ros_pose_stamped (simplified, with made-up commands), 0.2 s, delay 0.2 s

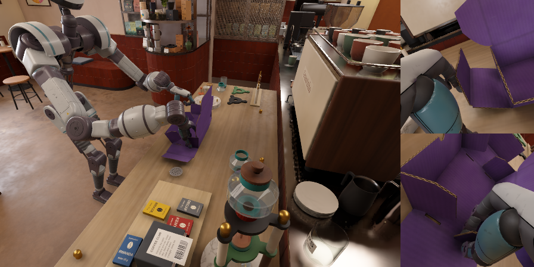R 847 -173 23, 21 -12 -97, 5 99 -11, 26, tips 18 51 151, 29 68 151, 2 127 150. L 721 131 55, 30 -15 -94, -94 -19 -27, 55, tips 21 -7 153, 21 -110 154, 8 -54 93. Base. Camera 1145 -990 693, -23 79 -57, 96 29 1
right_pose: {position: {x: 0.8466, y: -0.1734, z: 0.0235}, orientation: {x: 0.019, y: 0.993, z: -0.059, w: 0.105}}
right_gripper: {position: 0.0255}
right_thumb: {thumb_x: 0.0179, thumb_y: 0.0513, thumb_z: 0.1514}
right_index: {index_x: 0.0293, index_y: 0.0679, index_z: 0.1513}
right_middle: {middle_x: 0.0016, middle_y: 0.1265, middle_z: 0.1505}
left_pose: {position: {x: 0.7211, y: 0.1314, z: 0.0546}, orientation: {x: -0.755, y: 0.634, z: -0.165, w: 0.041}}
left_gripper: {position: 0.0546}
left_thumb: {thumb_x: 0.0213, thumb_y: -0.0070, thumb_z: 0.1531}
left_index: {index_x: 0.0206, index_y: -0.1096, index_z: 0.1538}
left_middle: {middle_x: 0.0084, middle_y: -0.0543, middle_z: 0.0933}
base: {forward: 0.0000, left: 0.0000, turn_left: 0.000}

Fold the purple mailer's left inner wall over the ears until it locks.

right_pose: {position: {x: 0.8451, y: -0.1746, z: 0.0031}, orientation: {x: 0.013, y: 0.992, z: -0.087, w: 0.089}}
right_gripper: {position: 0.0107}
right_thumb: {thumb_x: 0.0226, thumb_y: 0.0686, thumb_z: 0.1449}
right_index: {index_x: 0.0291, index_y: 0.0568, index_z: 0.1466}
right_middle: {middle_x: 0.0043, middle_y: 0.1290, middle_z: 0.1525}
left_pose: {position: {x: 0.7266, y: 0.0851, z: 0.0722}, orientation: {x: -0.800, y: 0.536, z: -0.188, w: 0.195}}
left_gripper: {position: 0.0544}
left_thumb: {thumb_x: 0.0213, thumb_y: -0.0069, thumb_z: 0.1531}
left_index: {index_x: 0.0218, index_y: -0.1085, index_z: 0.1548}
left_middle: {middle_x: 0.0084, middle_y: -0.0543, middle_z: 0.0934}
base: {forward: 0.0001, left: -0.0001, turn_left: -0.001}
